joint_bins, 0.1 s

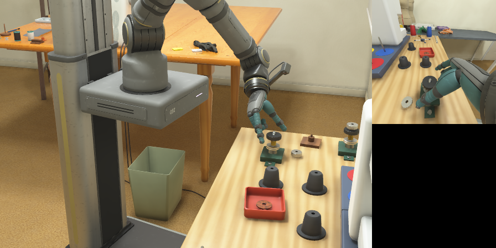R joints 41 43 52 126 74 -74 17, 483 -85 63, 63 -13 -77, -21 -98 0, 61, tips 13 -10 103, 13 89 104, 5 37 62. Torso joints 488. Base. Camera 842 -1146 544, -45 80 -38, 87 49 0

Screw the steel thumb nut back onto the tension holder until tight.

129 127 129 128 129 129 127 174 128 131 128 128 124 130 128 128 128 128 128 128 128
